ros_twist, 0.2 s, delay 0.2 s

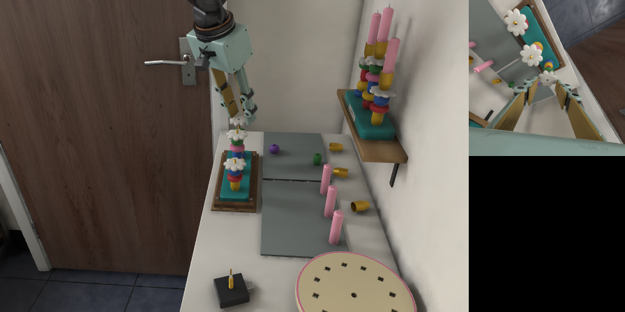R 653 628 167, 21 26 -94, -79 61 0, 50. Base. Camera 711 -254 599, -7 84 -54, 100 8 -1

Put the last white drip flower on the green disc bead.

twist: {linear: {x: -0.001, y: 0.000, z: -0.010}, angular: {x: 0.00, y: 0.00, z: 0.00}}
gripper: {position: 0.044}
cmd_vel: {linear: {x: 0.000, y: 0.000}, angular: {z: 0.00}}
